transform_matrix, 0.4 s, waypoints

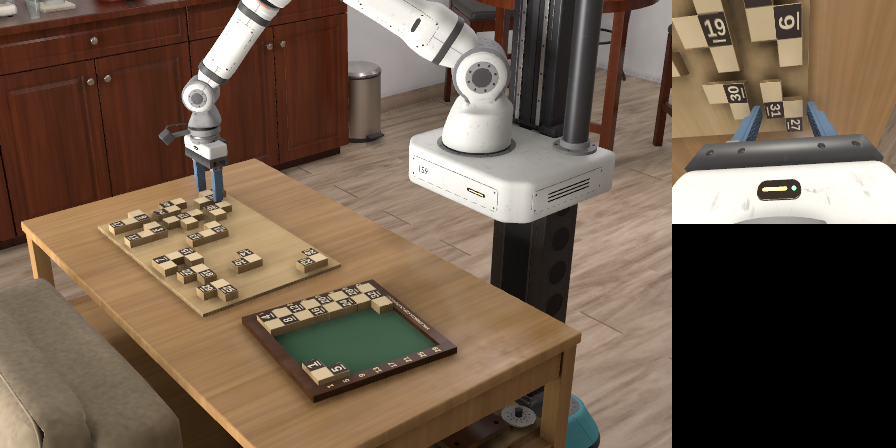R 496 -384 35, 0 1 -100, -1 -100 -1, 64. Base. Camera 1389 1277 835, -54 -72 -43, -80 60 -2
matrix: 1.000 -0.011 -0.001 0.496 -0.011 -1.000 0.007 -0.384 -0.001 -0.007 -1.000 0.035; gripper: 0.064
base: 0.000 0.000 0.000

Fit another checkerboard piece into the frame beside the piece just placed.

matrix: 1.000 -0.011 0.000 0.497 -0.011 -1.000 0.007 -0.385 0.000 -0.007 -1.000 0.030; gripper: 0.045
